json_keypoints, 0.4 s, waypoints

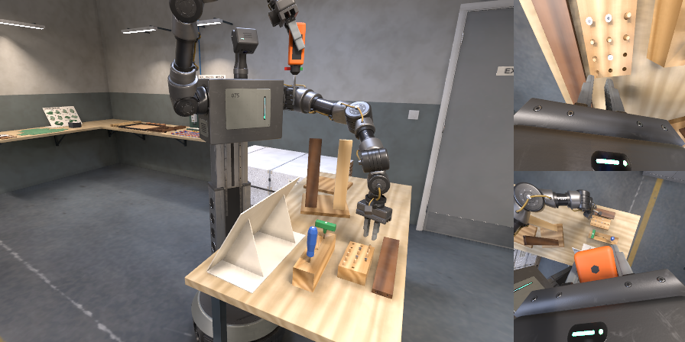R 541 -37 733, 20 38 -90, 88 -47 0, 42. L 630 259 101, -1 0 -100, -97 -23 0, 21. Base. Camera 1259 -537 636, -85 44 -30, 46 89 1
{"right": {"points": [516.5, -82.9, 841.3, 513.8, -22.8, 733.0, 568.2, -52.1, 733.0]}, "left": {"points": [630.5, 258.4, 220.6, 610.0, 253.7, 100.7, 649.8, 263.3, 100.5]}, "base": [0.0, 0.0, 0.000]}

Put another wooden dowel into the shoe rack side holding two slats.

{"right": {"points": [515.4, -83.0, 842.4, 517.1, -25.2, 734.1, 562.8, -49.8, 734.1]}, "left": {"points": [635.4, 261.6, 181.9, 615.3, 255.6, 62.0, 654.9, 266.2, 61.8]}}
